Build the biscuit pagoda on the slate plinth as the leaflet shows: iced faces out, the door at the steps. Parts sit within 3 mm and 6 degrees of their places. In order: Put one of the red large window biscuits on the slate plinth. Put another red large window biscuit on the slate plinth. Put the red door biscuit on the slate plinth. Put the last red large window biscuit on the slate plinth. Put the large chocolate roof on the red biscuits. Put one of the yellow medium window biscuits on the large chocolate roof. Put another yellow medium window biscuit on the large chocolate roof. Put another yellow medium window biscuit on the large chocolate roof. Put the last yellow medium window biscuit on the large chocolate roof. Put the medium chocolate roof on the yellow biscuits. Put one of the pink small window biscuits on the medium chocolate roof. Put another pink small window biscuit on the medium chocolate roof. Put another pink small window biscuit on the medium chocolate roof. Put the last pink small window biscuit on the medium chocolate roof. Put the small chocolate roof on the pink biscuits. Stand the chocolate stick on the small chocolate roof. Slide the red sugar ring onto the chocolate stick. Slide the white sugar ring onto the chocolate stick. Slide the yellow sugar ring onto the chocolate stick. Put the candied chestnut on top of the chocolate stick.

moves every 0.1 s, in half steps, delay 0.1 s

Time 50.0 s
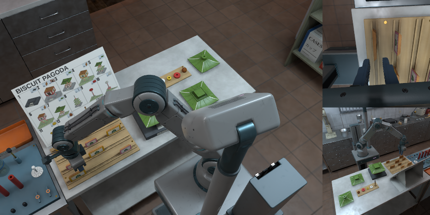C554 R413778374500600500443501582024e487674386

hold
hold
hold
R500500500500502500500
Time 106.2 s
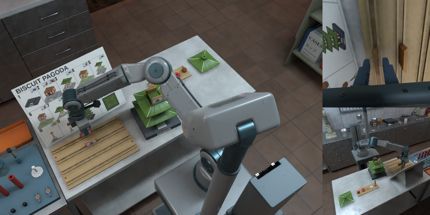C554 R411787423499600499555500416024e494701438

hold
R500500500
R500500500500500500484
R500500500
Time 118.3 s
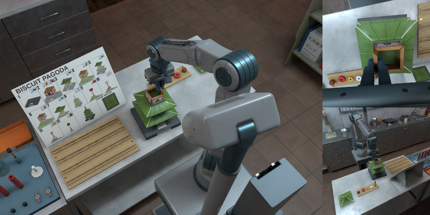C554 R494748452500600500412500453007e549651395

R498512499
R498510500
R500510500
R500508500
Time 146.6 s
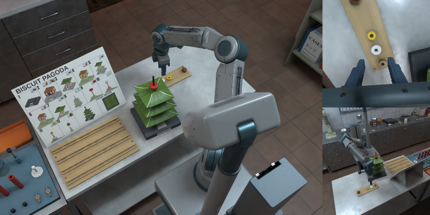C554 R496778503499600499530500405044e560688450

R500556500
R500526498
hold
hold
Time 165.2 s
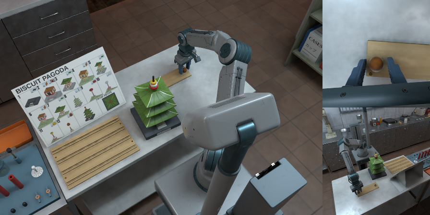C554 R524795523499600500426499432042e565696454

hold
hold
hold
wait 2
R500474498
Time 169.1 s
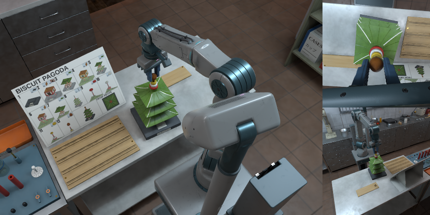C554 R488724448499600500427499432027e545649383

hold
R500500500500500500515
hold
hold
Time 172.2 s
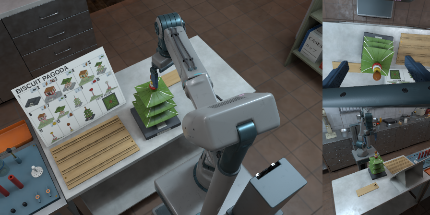C554 R503704431499600500427500432110e532654349

done
